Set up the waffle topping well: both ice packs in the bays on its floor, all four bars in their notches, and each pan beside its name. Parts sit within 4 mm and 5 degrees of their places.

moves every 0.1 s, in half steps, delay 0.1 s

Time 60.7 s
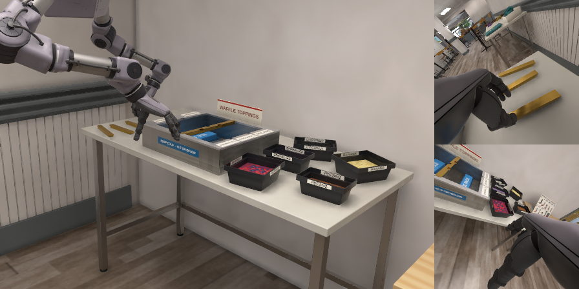C519 R458609577500600500595500531096t515488623i526605624m505606625r484606622l460602603e379534516 L412645776493600505565501576036t515478624i523428626m505428626r487427622l466427609e378552756

L480536520503512500500
L494520506
L500508500
hold
hold
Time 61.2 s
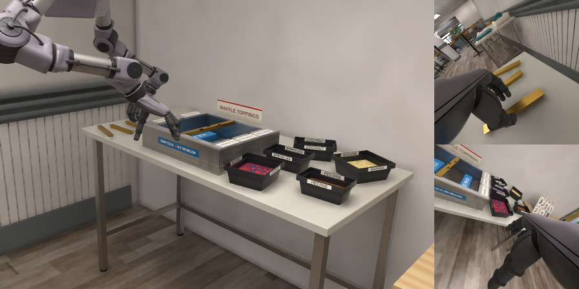C519 R458609577500600500595500531096t515488623i526605624m505606625r484606622l460602603e379534516 L408651780493600506571501571036t515478624i523428626m505428626r487427622l466427609e381556752

hold
hold
L500516500499498499500
L500530500t500499501i500502500m500503500r500502500l500502500
L501536499t500495501i499506500m500506500r500505500l501505500
L500532500t500495500r500505500l501505500
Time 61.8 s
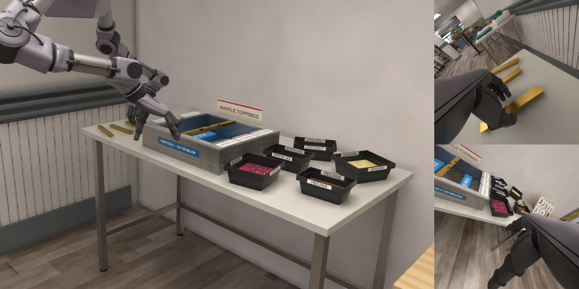C519 R458609576500600500595500531096t515488623i526605624m505606625r484606622l460602603e379534516 L408655780494600505570501571034t515478625i523429626m505430626r487428622l467428609e384558750

L500520500t500493500i499506500m500506500r500506500l501505500
Lt500494500i499506500m500506500r500506500l501505500
Lt500495500i499506500m500506500r501506500l501505500
Lt500494500i499507500m500506500r501506500l501505500
Lt501493498i500504499m500502499r501506500l501505500
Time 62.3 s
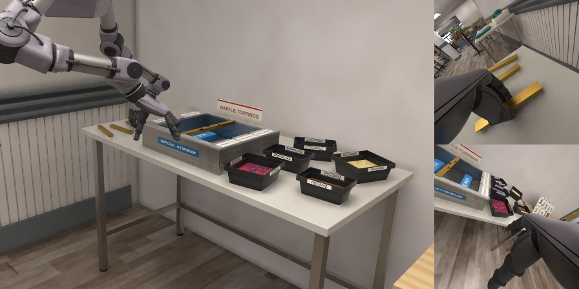C519 R458609577500600500595500531096t515488623i526605624m505606625r484606622l460602603e379534516 L408658780494600505570501571018t515471625i522438626m505438626r488438622l468436609e389560748

Lt502479493i499510496m500504497r501506500l501506500
Lt504468486i499515493m500507496r500505498
Lt504465484i499518492m500509496r501507497
Li498520492m500510496l500502500
Lr500506498
